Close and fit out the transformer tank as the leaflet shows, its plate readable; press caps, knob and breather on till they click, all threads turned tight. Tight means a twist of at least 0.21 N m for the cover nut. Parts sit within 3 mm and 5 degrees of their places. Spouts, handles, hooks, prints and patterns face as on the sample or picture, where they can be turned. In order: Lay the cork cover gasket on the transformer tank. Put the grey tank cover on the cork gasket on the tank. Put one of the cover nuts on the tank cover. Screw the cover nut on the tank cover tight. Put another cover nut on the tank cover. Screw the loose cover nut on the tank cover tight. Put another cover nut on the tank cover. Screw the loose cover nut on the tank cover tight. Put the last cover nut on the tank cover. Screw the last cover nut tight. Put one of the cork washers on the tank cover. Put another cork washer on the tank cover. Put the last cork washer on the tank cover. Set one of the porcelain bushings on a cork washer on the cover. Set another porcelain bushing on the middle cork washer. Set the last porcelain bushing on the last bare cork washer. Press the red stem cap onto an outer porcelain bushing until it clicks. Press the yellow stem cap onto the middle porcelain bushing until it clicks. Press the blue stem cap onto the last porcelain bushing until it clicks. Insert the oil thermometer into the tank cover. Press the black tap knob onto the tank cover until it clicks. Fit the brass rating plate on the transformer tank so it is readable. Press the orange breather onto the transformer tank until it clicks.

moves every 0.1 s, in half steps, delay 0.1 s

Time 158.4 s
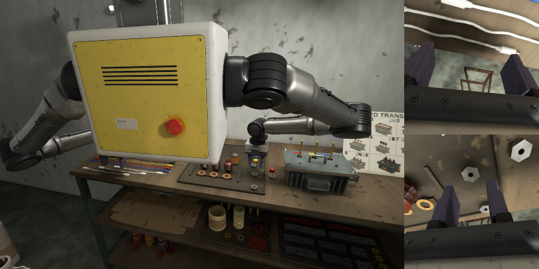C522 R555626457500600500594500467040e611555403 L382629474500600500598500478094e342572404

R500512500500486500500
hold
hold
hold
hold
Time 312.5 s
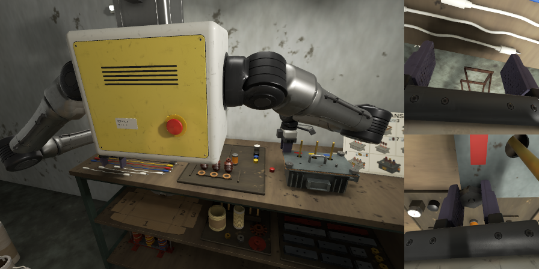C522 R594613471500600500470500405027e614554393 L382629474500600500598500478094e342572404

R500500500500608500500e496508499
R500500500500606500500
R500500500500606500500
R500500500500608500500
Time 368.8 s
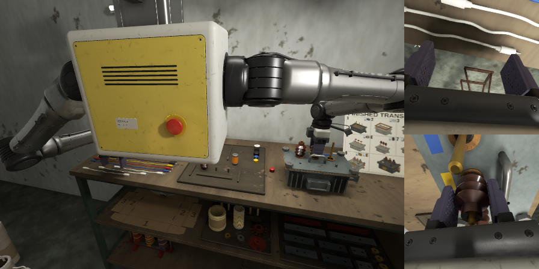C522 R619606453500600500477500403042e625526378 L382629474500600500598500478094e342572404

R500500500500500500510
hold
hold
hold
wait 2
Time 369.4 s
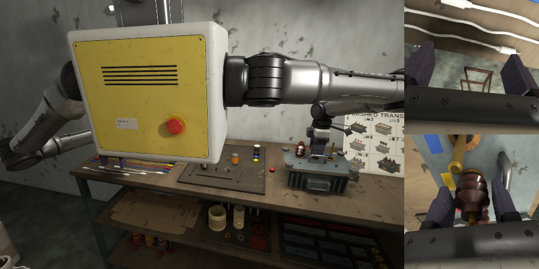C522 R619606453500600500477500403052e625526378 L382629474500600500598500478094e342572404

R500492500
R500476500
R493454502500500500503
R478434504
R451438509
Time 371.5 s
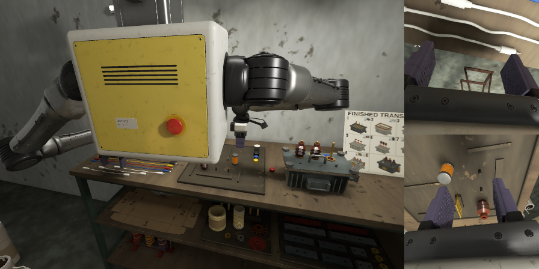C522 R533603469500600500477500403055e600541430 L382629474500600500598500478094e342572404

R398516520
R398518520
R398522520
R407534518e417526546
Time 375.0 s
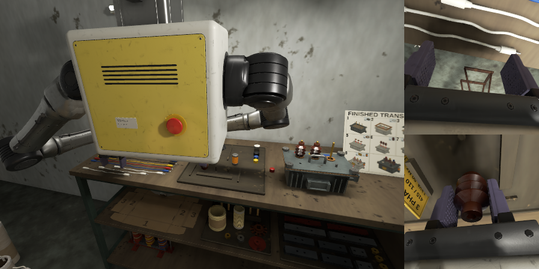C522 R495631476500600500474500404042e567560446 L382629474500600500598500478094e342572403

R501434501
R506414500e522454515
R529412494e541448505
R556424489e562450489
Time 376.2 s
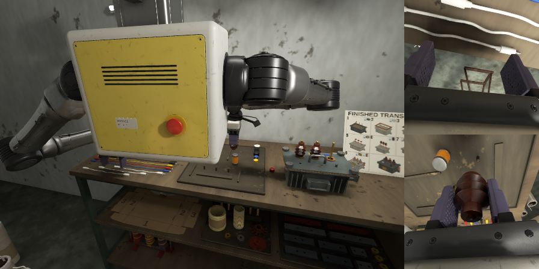C522 R537598468500600500475500403042e607537423 L382629474500600500598500478094e342572403

R601472479e553462424
R600472480e548466422
R600472480e543470417
R602472480e536470419
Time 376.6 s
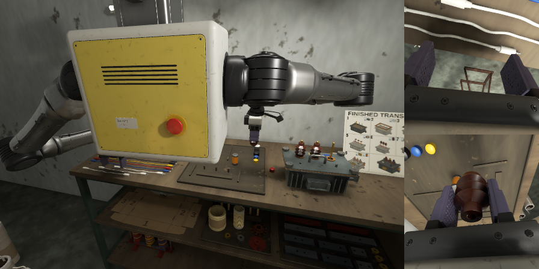C522 R561591463500600500475500403042e618529406 L382629474500600500598500478094e342572403

R601472479499498499500e529472424
R602470480e525476422
R602472480e521474424
R601472479500500500500
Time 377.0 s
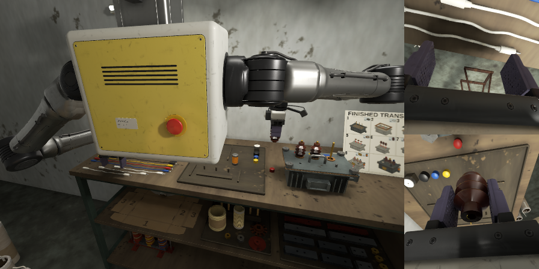C522 R581586459500600500476500403042e623524389 L382629474500600500598500478094e342572403

R600472480
R602472480
R602472480
R602470480
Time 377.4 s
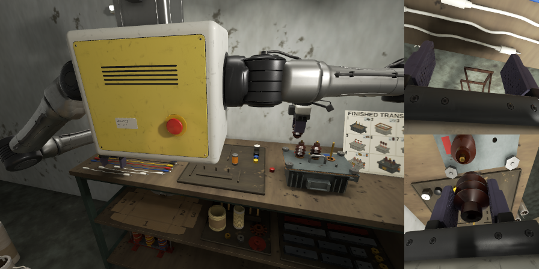C522 R603580454500600500476500403042e625520376 L382629474500600500598500478094e342572403

R601472479
R600478480
R593500482500498500500
R580522484
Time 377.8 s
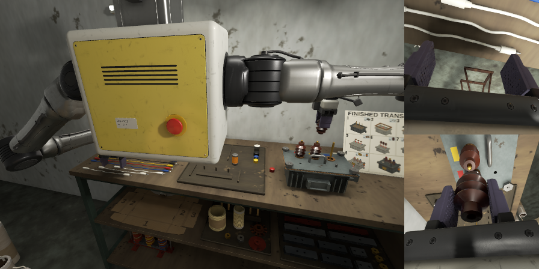C522 R625575450500600500476500403042e625519369 L382629474500600500598500478094e342572403

R549534491
R520534496
R503522500
R500508500
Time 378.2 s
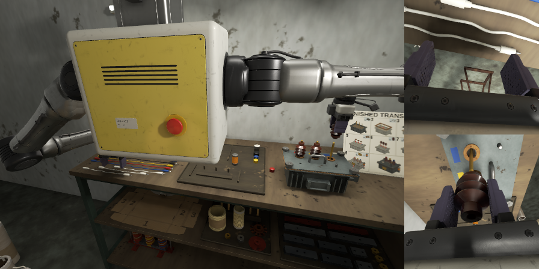C522 R634581448500600500477500403042e625520369 L382629474500600500598500478094e342572403

hold
R500500500
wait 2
R500502500
R500506500
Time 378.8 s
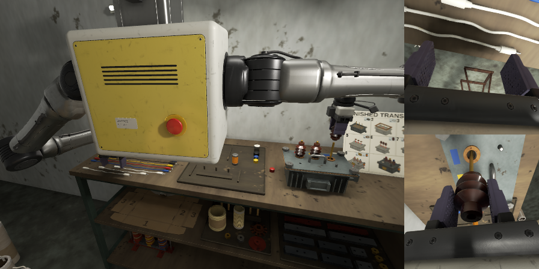C522 R634582448500600500477500403042e625520369 L382629474500600500598500478094e342572403

R499510501500500497500
R499510501
R500508500
R500508500
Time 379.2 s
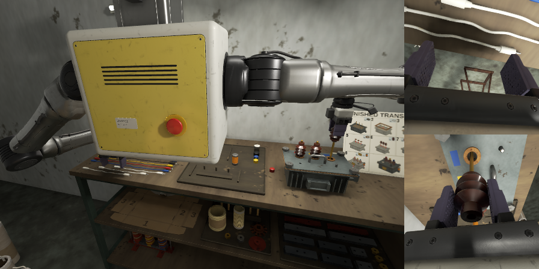C522 R634584448501600500477500403042e625520369 L382629474500600500598500478094e342572403

R500508500
R500508500
R500508500
R500506500
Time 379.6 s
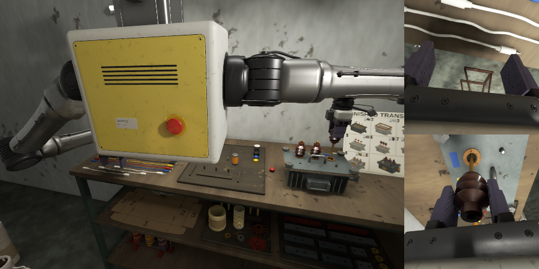C522 R634586448501600500477500403042e625521369 L382629474500600500598500478094e342572403

hold
hold
R501512501
R501528501
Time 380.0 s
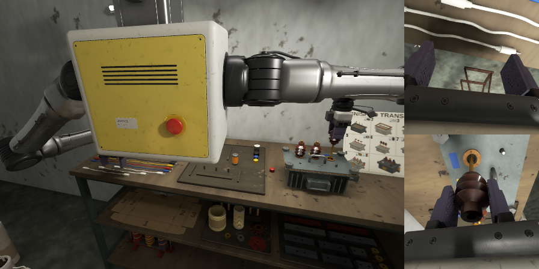C522 R634588448501600500477500403042e625521370 L382629474500600500598500478094e342572403

R500544500
R499552499
R500554500
R500550500e499508516
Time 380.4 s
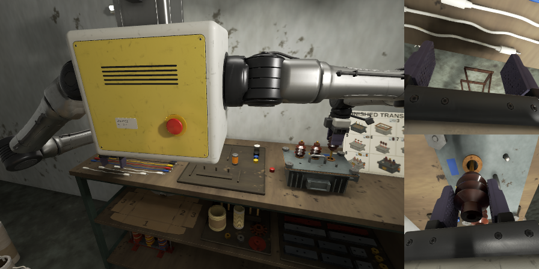C522 R634598448501600500476500403042e625524372 L382629474500600500598500478094e342572403

R500536500e499502510
R500524500
R500518500
R500514500
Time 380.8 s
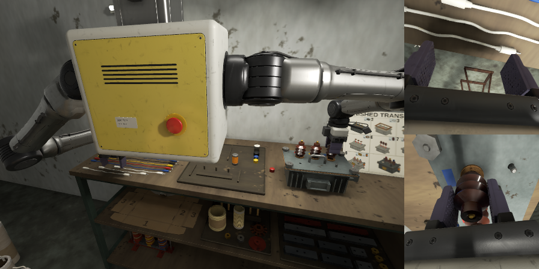C522 R634605448501600500477500403042e625525375 L382629474500600500598500478094e342572403

R500508500
hold
hold
R500500500500500500510
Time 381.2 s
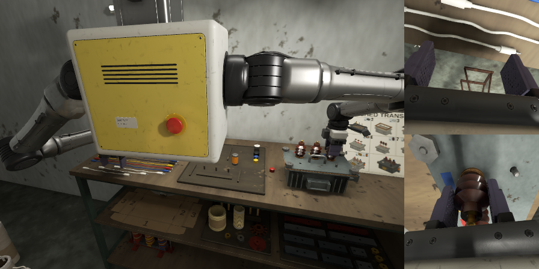C522 R634606448501600500477500403042e625525375 L382629474500600500598500478094e342572403

hold
hold
hold
hold
hold
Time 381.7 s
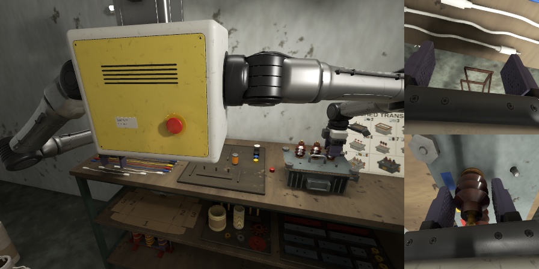C522 R634606448501600500477500403052e625525375 L382629474500600500598500478094e342572403

R500498500
R500484500
R500464500
R490438505
R474422511
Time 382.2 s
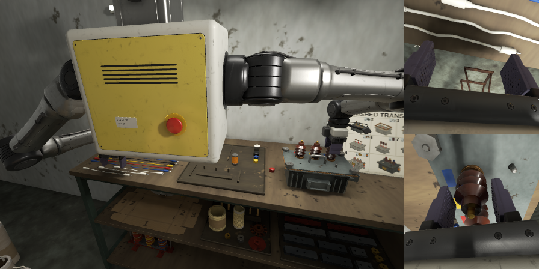C522 R634601448501600500477500403052e625523373 L382629474500600500598500478094e342572403

R447430519495504493500
R422452529492506485500
R407478537492508482500
R401496537492508482500e494506568
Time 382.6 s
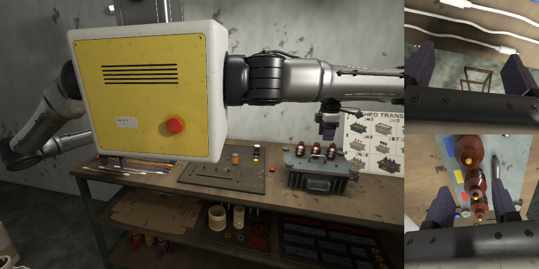C522 R621587453508600497474499404052e625523378 L382629474500600500598500478094e342572403

R402510535491508483500
R404518537494508483484
R407532534494506483500
R411542532494506483500
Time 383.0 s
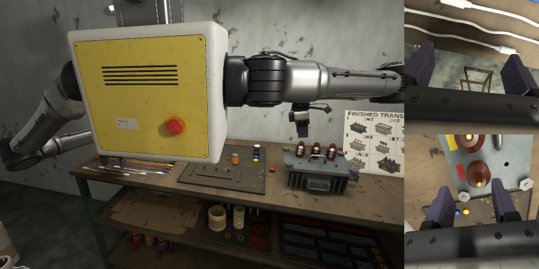C522 R597591462523597490467498406052e621526396 L382629474500600500598500478094e342572404

R421556530492508482500
R433572526493508480500e457540588
R453588516495506482500e456542574
R473596508495506485500
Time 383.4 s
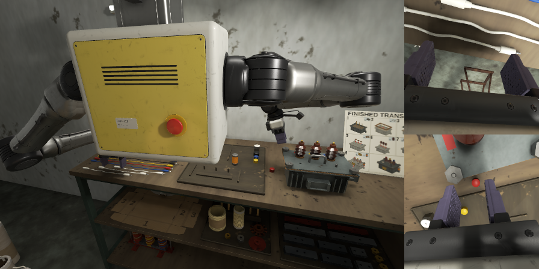C522 R583606467535592483462498408036e613535414 L382629474500600500598500478094e342572404

R489596503497504489500
R496588502
R500566500
R501546499
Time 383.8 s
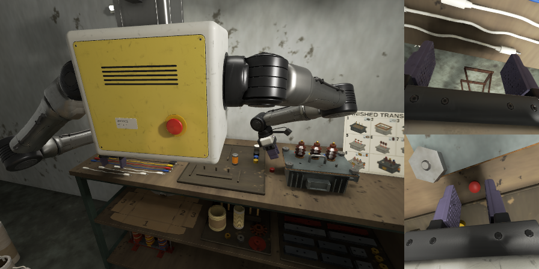C522 R581624468540590481460499408036e607545419 L382629474500600500598500478094e342572404

R500524500
hold
hold
hold
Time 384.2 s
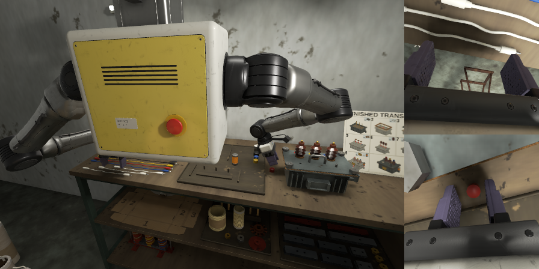C522 R581628468540590481460499408036e606546420 L382629474500600500598500478094e342572404

R500512500500502500500
R499526501501504499500
R497538500501504499500
R497542500
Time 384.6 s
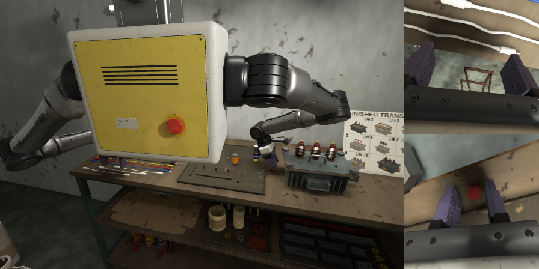C522 R581633468540590481458500409036e604549421 L382629474500600500598500478094e342572403

R500534500501502501500
R500522500
R500512500500500500500
hold
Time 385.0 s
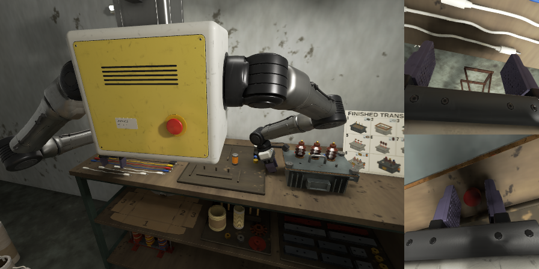C522 R581638468539590481457500410036e602552421 L382629474500600500598500478094e342572403

hold
R500500500500500500464
hold
hold
hold
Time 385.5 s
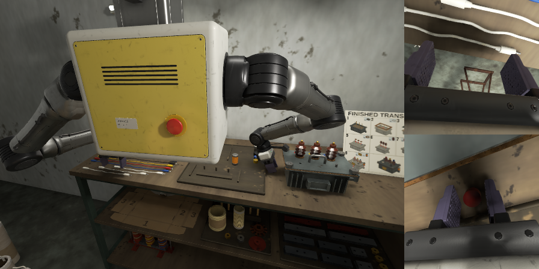C522 R581638468539590481457500410024e602552421 L382629474500600500598500478094e342572403

hold
hold
hold
hold
R500486500
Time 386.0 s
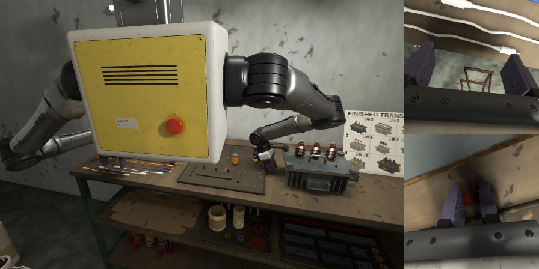C522 R581638468539590481457500410023e602552421 L382629474500600500598500478094e342572403

R500468500
R501444501e517468496
R503426500e522458493
R504414498e526452489
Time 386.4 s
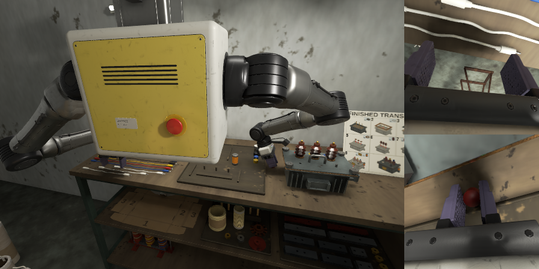C522 R581627468539590481457500410023e606546420 L382629474500600500598500478094e342572403

R507408495
R514404494
R522406491
R535414483
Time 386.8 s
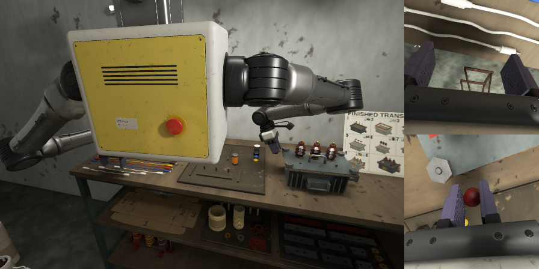C522 R584605466539590481457500409023e612536415 L382629474500600500598500478094e342572403

R546422477
R557432471
R565440467
R568450467
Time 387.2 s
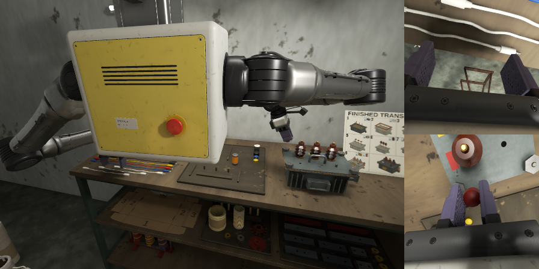C522 R595591461539590481457500410023e619528403 L382629474500600500598500478094e342572403

R561460469497500500500
R542482478
R524504489500500500500e505494483
R508510497e501496496
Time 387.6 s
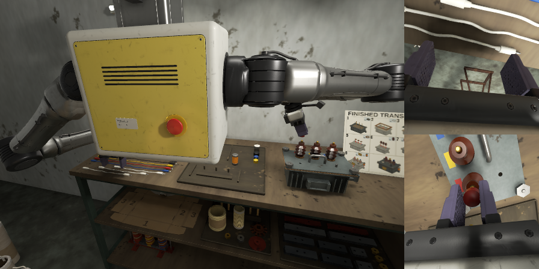C522 R605587456539590480457499410023e622524394 L382629474500600500598500478094e342572403

R503504500e500498500
Re501496499
hold
hold
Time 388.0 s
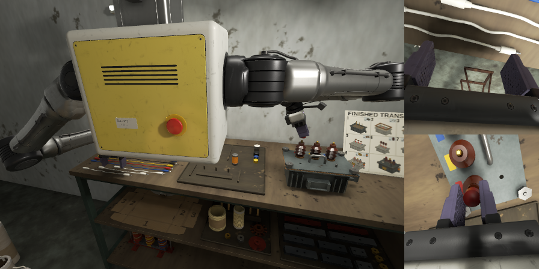C522 R605587456539590481457499410023e622524394 L382629474500600500598500478094e342572403

hold
hold
R500502500
hold
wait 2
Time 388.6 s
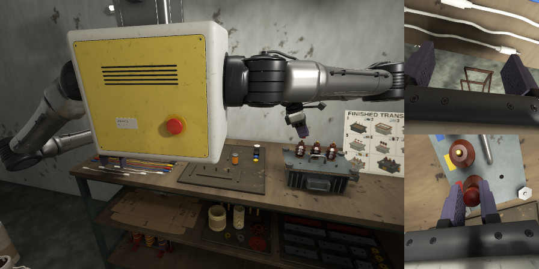C522 R605588456539590481457499410023e622524394 L382629474500600500598500478094e342572403

R500502500
R500508500
R499512501
R499512501501500499500
R500510500
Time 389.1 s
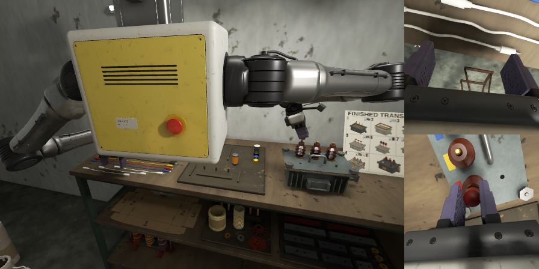C522 R605590456540590481457500410023e622525395 L382629474500600500598500478094e342572403

R500510500
R500510500
R500510500
R500510500
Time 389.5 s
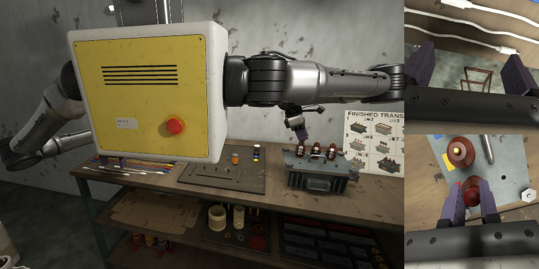C522 R605592456540590481457500410023e622526395 L382629474500600500598500478094e342572403

R500510500
R500510500
R501510499
R501514499
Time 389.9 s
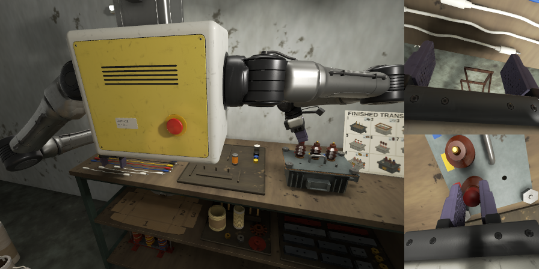C522 R605593456540590481457500410023e622526395 L382629474500600500598500478094e342572403

R503518497
R503520497
R504522498
hold
R497500500
hold
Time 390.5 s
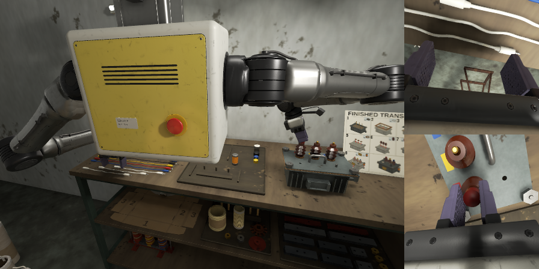C522 R605594456540590481457500410023e622526395 L382630474500600500598500478094e342572403

hold
hold
R499500501
hold
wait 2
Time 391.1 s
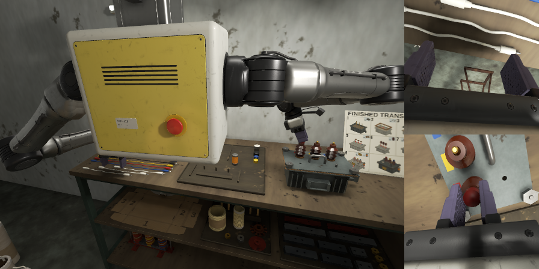C522 R605594456540590481457500410023e622526395 L382629474500600500598500478094e342572404

R499500501500500500510
hold
hold
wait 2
R501500499
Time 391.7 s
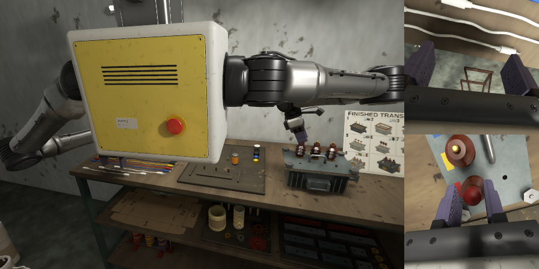C522 R605594456540590481457500410033e621526396 L382629474500600500598500478094e342572403

R501498499
R500484500
R493470505501504501503
R474470522510516504500
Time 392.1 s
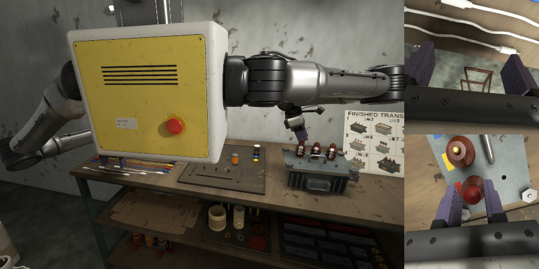C522 R604589457539590481455501411033e622525395 L382629474500600500598500478094e342572403

R452484540517530505500
R434514554524544506500
R425542558526554507500
R423556560526558510500
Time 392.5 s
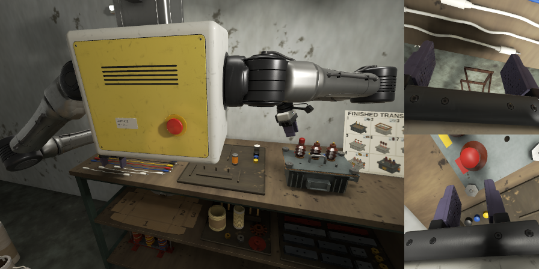C522 R590594468528595486427512433036e618529405 L382629474500600500598500478094e342572404

R426556560526560510500e468538555
R427558558525562512500e467538551
R429560557522560512500e464542548
R433568552519560515500e462550541
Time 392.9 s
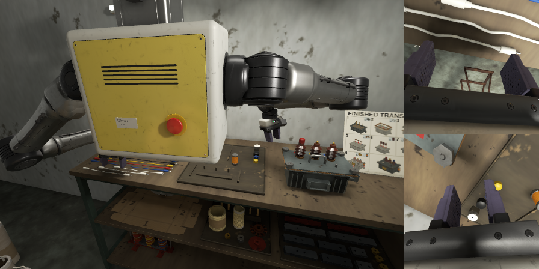C522 R574607481515599492404513474036e610538417 L382629474500600500598500478094e342572404

R440576548518562516500e462554533
R452582537516560515500
R466580526512552514500
R482566514507538510500
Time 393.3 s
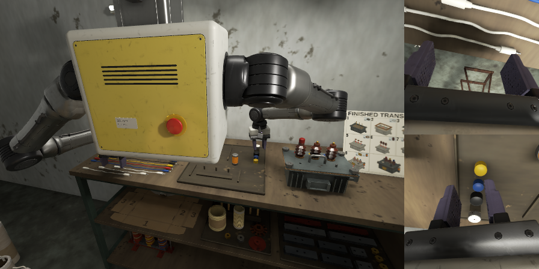C522 R565622488503600498401503512036e603550422 L382629474500600500598500478094e342572404

R495546506505524507500
R501520501
R503506500501502501500
hold
